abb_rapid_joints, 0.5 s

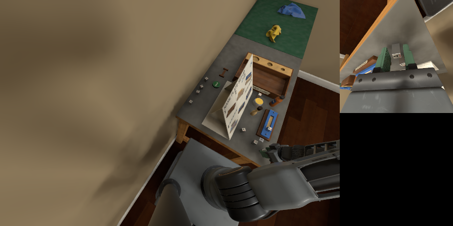R joints 41 47 118 40 21 46, 367 -207 38, 13 20 -97, -83 56 1, 33. Torso joints 585. Base. Head 31 65. Camera -8 198 791, 36 22 -90, 52 -86 0
MoveAbsJ [40.8,46.9,118.3,39.5,21.5,45.8], vmax, fine, tool0;
g_MoveTo 32.9;
Set_torso [585.1];
Set_base [0.0,0.0,0.0];
Set_head [31.2,64.8];

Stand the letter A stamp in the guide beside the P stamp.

MoveAbsJ [40.7,47.1,117.9,39.2,21.6,45.3], vmax, fine, tool0;
g_MoveTo 12.2;
Set_base [0.1,0.0,0.0];
